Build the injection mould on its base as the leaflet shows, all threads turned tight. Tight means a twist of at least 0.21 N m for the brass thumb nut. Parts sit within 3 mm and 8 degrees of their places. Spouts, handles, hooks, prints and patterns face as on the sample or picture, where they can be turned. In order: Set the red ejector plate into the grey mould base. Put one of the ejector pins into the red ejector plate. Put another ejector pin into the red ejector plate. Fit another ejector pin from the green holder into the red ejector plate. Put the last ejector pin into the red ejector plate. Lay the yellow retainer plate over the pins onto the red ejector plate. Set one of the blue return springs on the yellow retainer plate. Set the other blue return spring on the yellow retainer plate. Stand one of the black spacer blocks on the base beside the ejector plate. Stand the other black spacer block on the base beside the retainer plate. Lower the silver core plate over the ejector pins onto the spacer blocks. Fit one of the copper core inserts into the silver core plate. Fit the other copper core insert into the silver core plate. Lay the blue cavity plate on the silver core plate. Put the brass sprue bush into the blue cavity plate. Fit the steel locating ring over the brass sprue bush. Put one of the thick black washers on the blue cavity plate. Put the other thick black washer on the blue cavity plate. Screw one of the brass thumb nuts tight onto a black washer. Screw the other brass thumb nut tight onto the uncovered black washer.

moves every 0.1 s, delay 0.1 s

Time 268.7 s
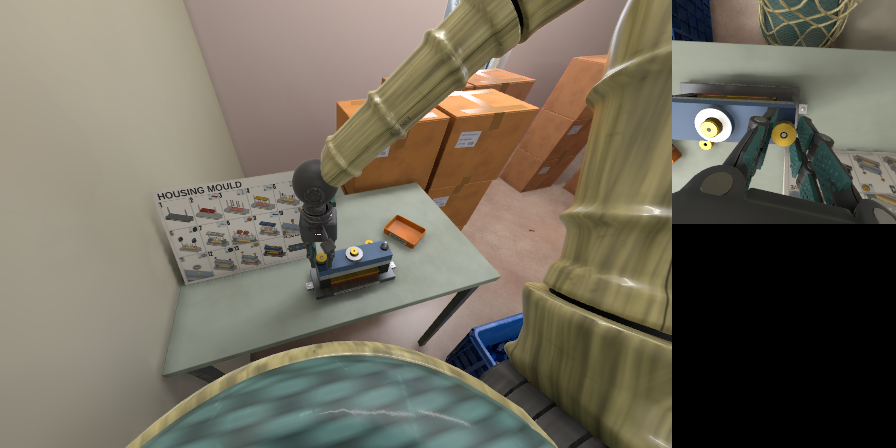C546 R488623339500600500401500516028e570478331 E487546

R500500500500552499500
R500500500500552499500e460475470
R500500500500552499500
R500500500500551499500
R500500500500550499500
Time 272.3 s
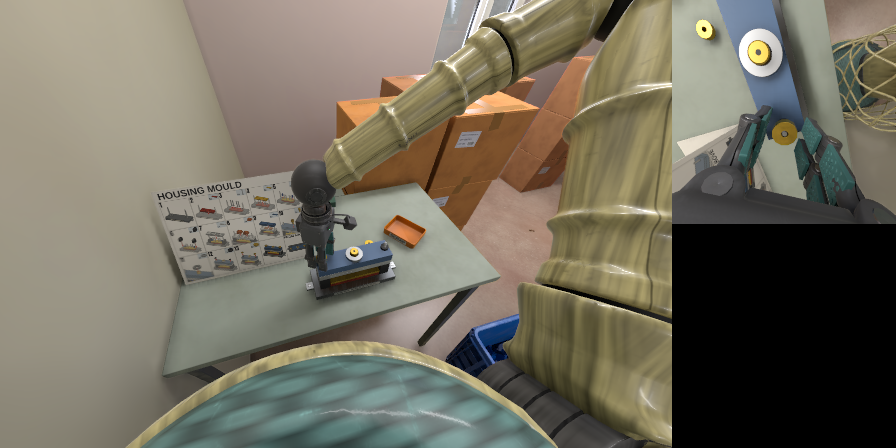C546 R488623340500600500479500402042e589501348 E487546

R500501499499448500500
R500500500499448500500
R499500500500449500500
R500500500500449500500
R500500500500448500500
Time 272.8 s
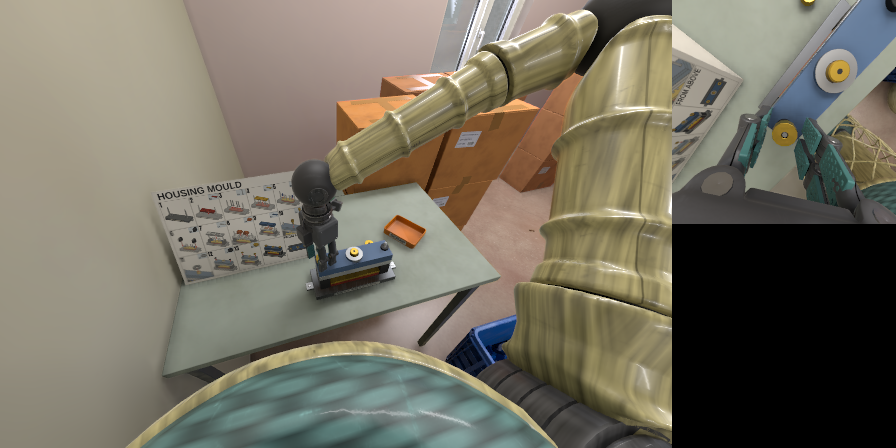C546 R488623340500600500576500435042e595514354 E487546

R500500500500448500500
R499500500499449500500
R499500499499448500500
R500500500500449500500
R500500500500449500500
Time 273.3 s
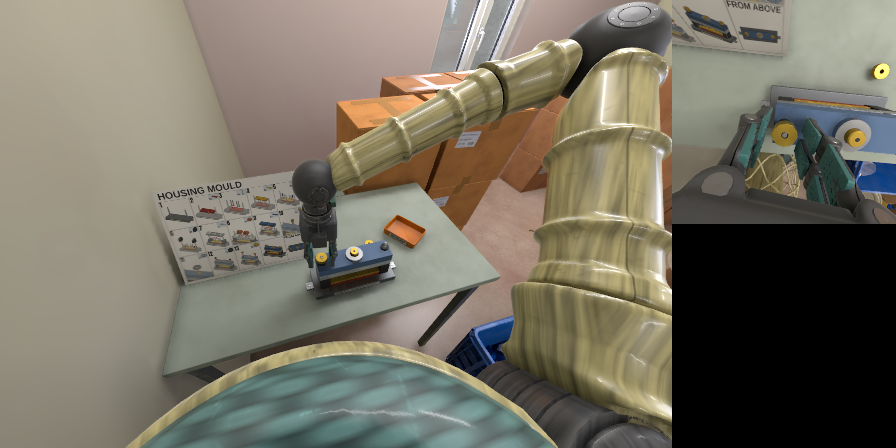C546 R488623340500600500598500519042e598521357 E487546

R499500500500450500500
R499501500500460500500
R500500500500471500500
R500500499500485500500
R500500499500495500500
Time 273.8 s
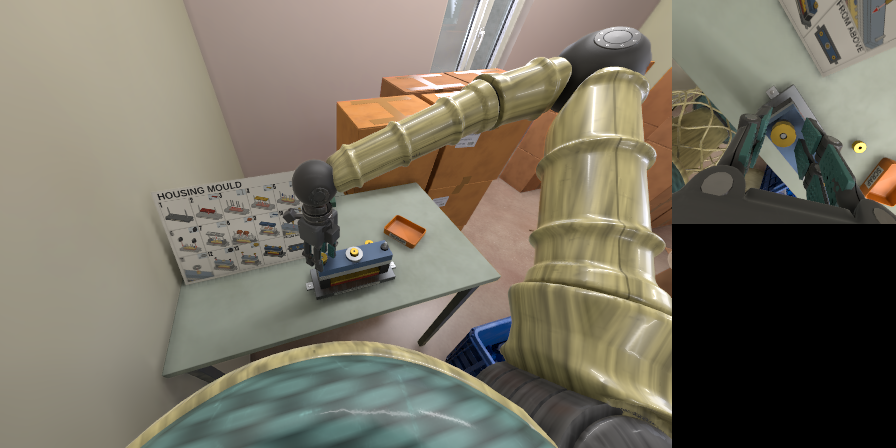C546 R488623340500600500552500585042e600527359 E487546

hold
R499500500500500500477
hold
hold
hold
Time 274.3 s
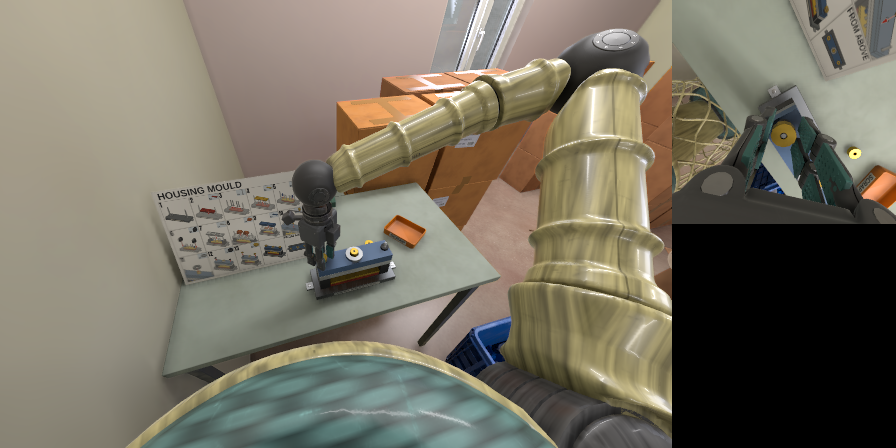C546 R488624340500600500550500586028e600527359 E487546

R500499500500502500500
R500499500500511500500
R500499500500523500500e500497499
R500499500500536500500
R500500499500547500500
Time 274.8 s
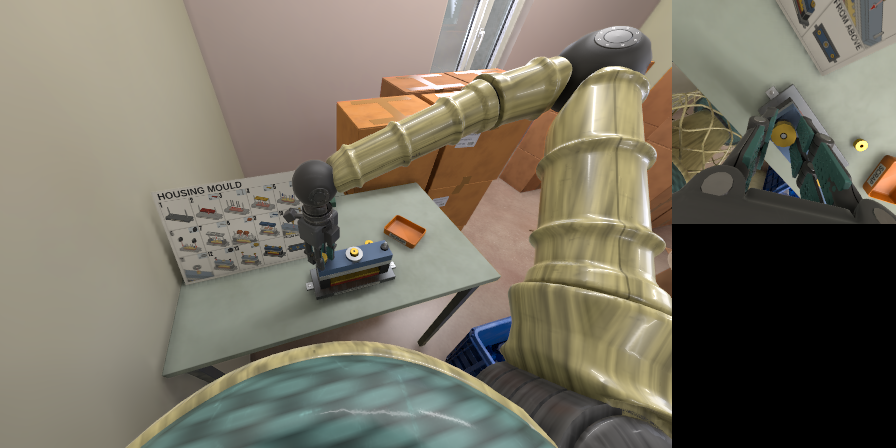C546 R488624340500600500565500576028e600526359 E487546

R500500499500551500500
R500500499500551500500
R499500499500552500500
R499500499500552500500
R499500499500552500500e493485493
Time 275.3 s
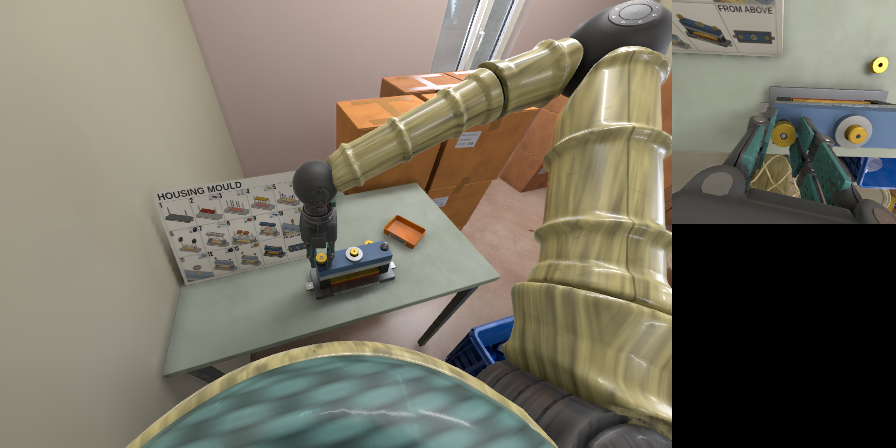C546 R488624340500600500600500493028e597519356 E487546

R499500499500552500500
R498500499500552500500
R498500499500552500500
R498500499500552500500
R498500500500552500500e489482492
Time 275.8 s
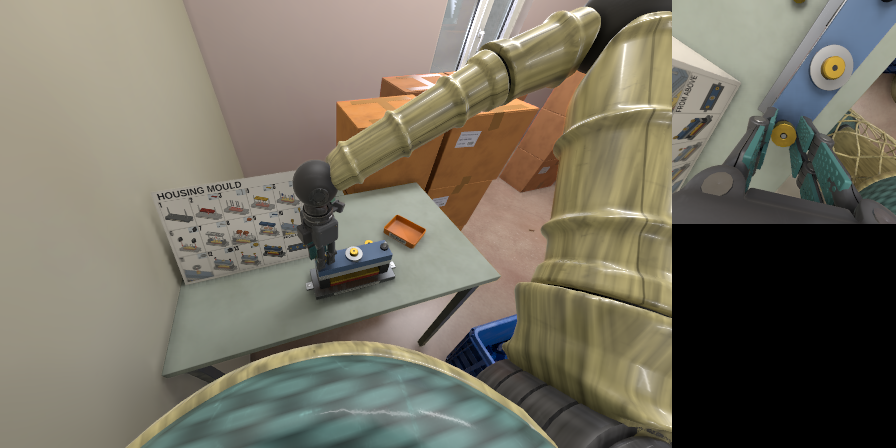C546 R488624340500600500548500412028e593509352 E487546

R498500500500552499500
R498499500501552499500
R498499500501551500500
R498500500501552500500
R498499501501552500500
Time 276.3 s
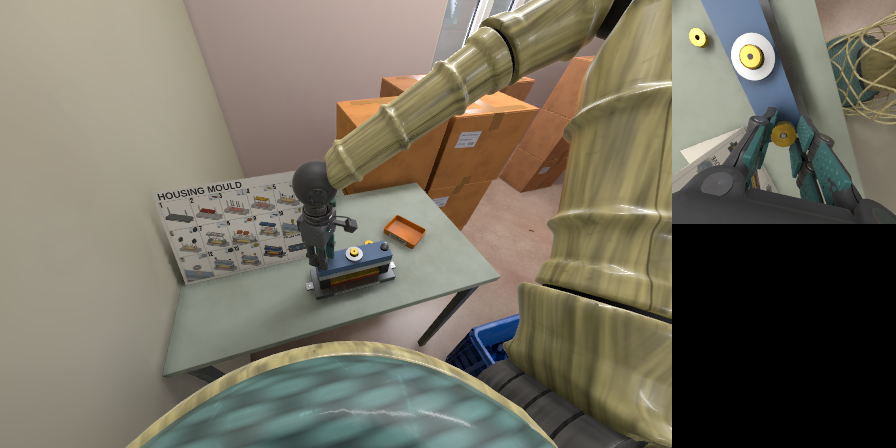C546 R488624339500600499445499416028e585496345 E487546

R498499501501552500500
R499499501501552499500
R499499501501552499500
R499499501501551499500
R500499501501551499500
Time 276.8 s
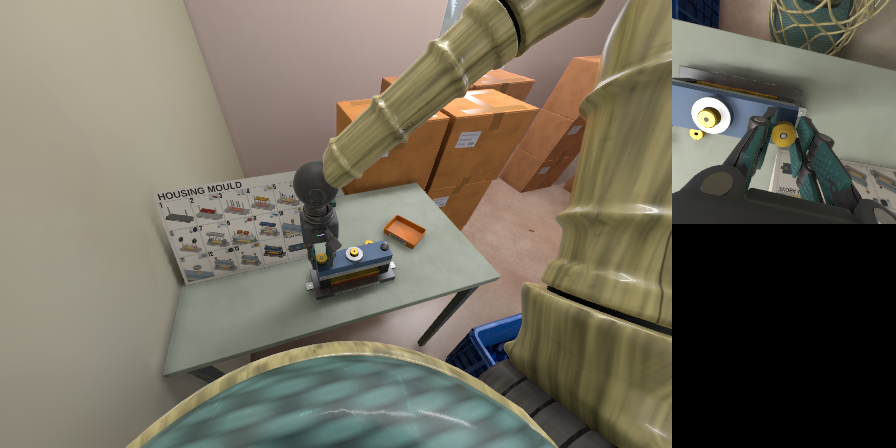C546 R488624339499600499400499500028e574483335 E487546

R500499501501552499500
R500499500500553498500
R500499500500552498500
R501499500500552498500
R501499500500552498500
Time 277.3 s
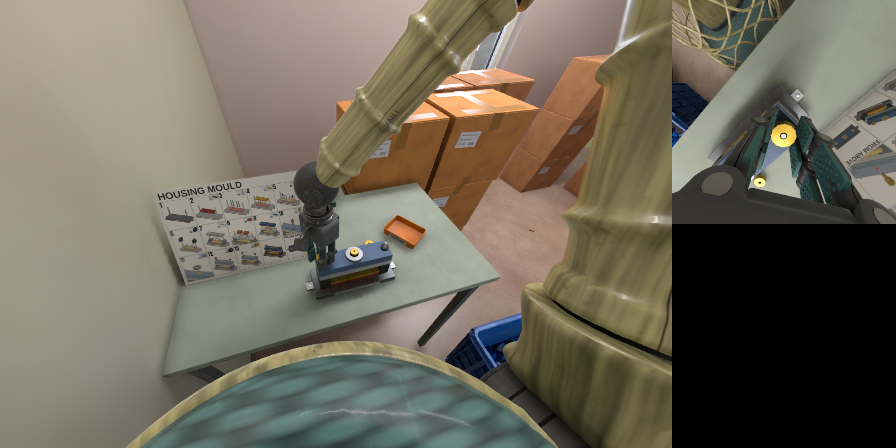C546 R488624339498600500445499584028e557469320 E487546

R501499500500550498500
R501499499500541498500
R501499499499529499500
R501499499499515499500
hold
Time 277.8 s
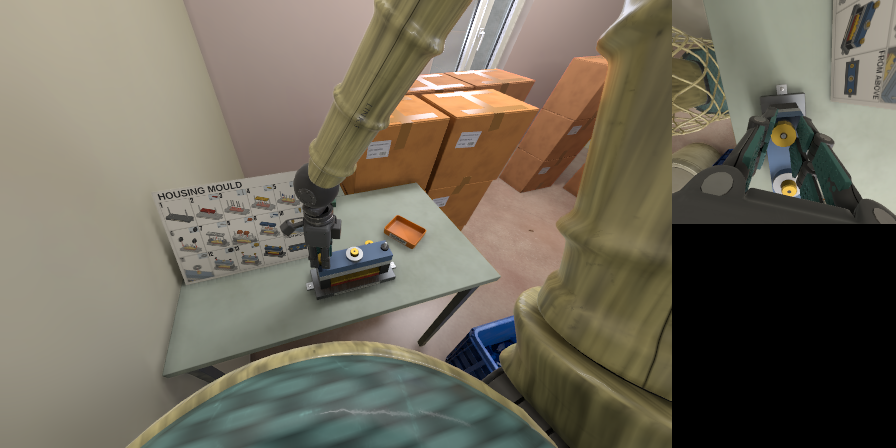C546 R488624340499600500514500599028e544463310 E487546

hold
R501499499499500499514
hold
hold
hold
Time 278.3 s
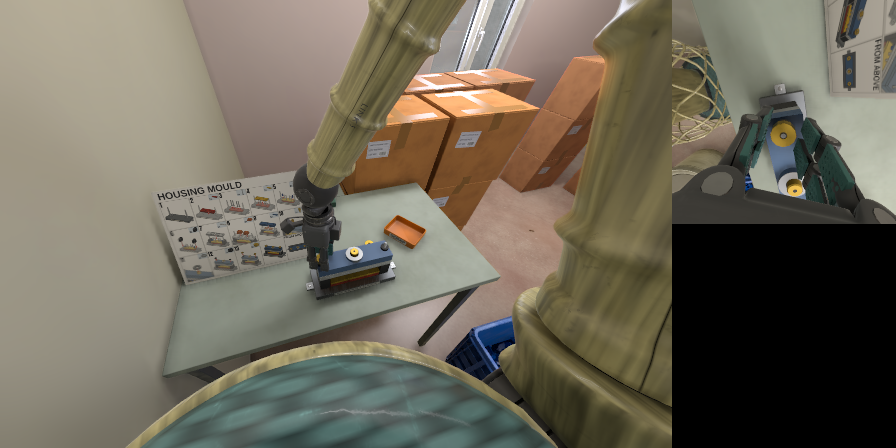C546 R488624339500600500519500598042e543463309 E487546

R499500500500498500500
R499500500500489500500
R500500500500477500500
R500500500500463500500e524510517
R500501500500453500500
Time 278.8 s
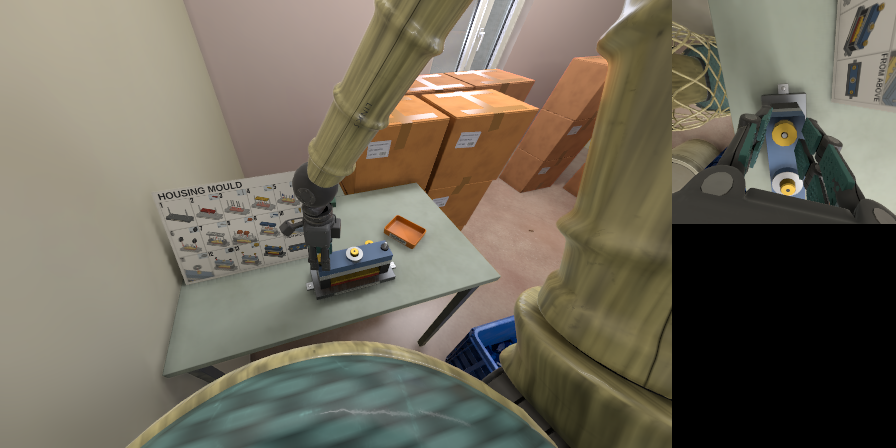C546 R488624340500600500501500600042e546464312 E487546

R500501500500450500500
R500500500500450500500
R500500500499448500500
R500500500499448500500
R500500500500449500500e529524525
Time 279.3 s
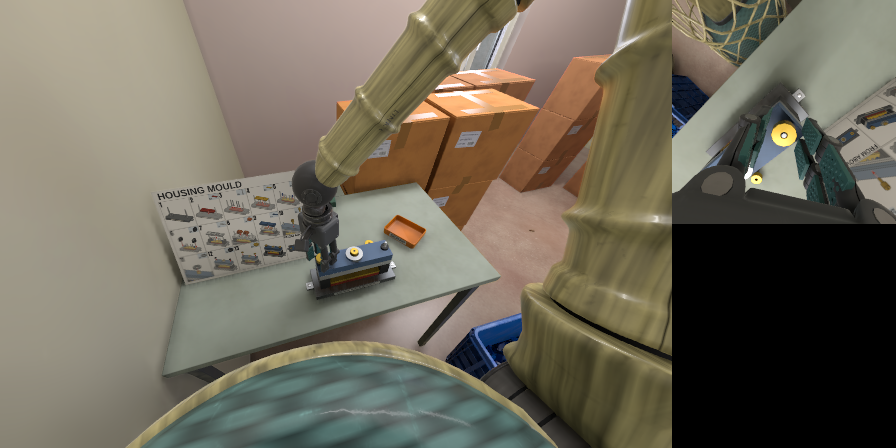C546 R488624339500600499414500551042e569478330 E487546

R499500500500449500500
R498500499500449500500
R499501500500449500500
R500500500499449500500
R500500500499449500500
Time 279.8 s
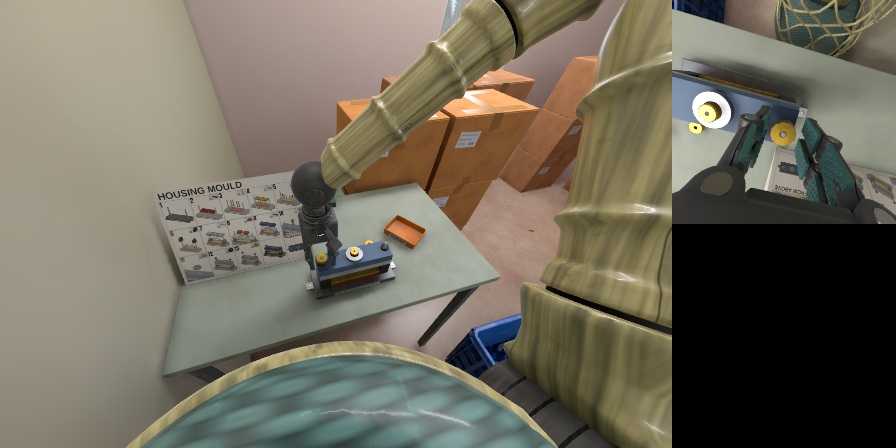C546 R488624339501600500410501457042e582492342 E487546

R500500500500449501500
R500500500500449500500
R500500500500449500500
R499500500500449500500
R499501500500449500500
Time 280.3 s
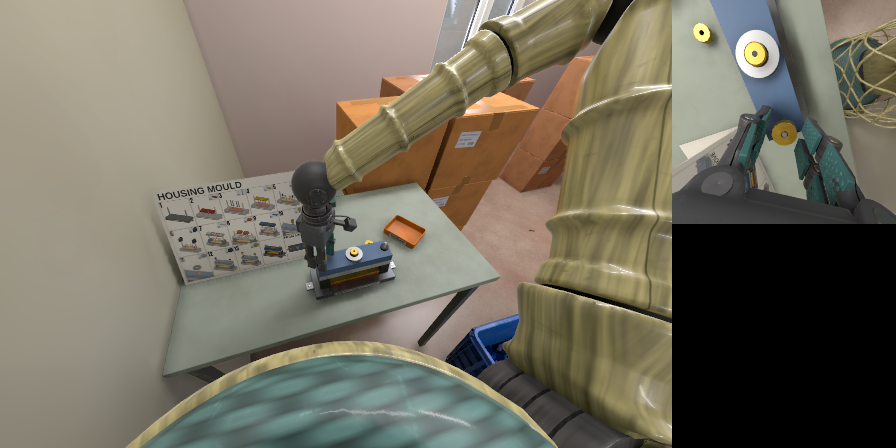C546 R488624340500600500485500401042e591504349 E487546

R500501499499449500500
R500500499499448500500
R500500500500448500500
R500500500500449500500
R499500500500449500500
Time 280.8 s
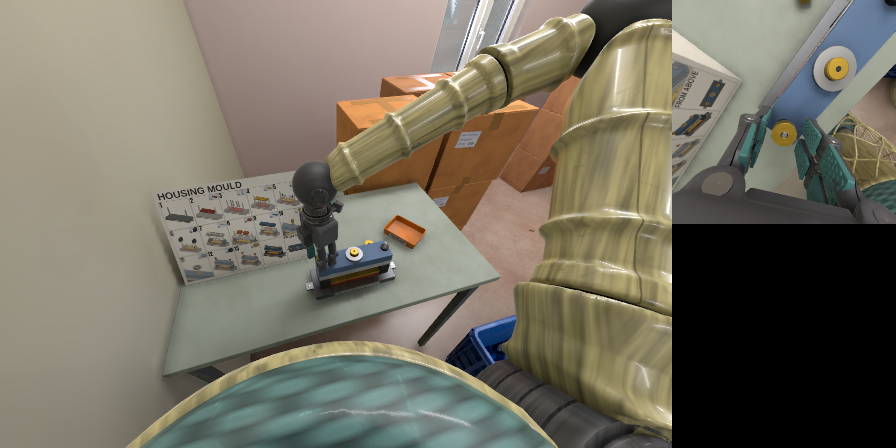C546 R488624340500600500574500433042e596515354 E487546

R499500500500448500500
R500500500500449500500
R500500500500449500500
R499500500500449500500
R499500499500449500500e505517506
